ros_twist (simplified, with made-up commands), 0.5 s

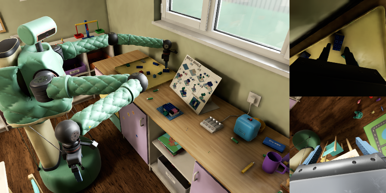R 259 -764 958, 0 0 -100, 0 -100 0, 110. L 1015 318 786, 0 0 -100, -38 -92 0, 44. Camera 420 -1374 1712, 18 79 -58, 97 -24 -3

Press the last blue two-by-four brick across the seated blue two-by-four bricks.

right_twist: {linear: {x: 0.000, y: 0.000, z: 0.000}, angular: {x: 0.00, y: 0.00, z: 0.00}}
right_gripper: {position: 0.110}
left_twist: {linear: {x: 0.000, y: -0.002, z: -0.021}, angular: {x: 0.00, y: 0.00, z: 0.00}}
left_gripper: {position: 0.044}
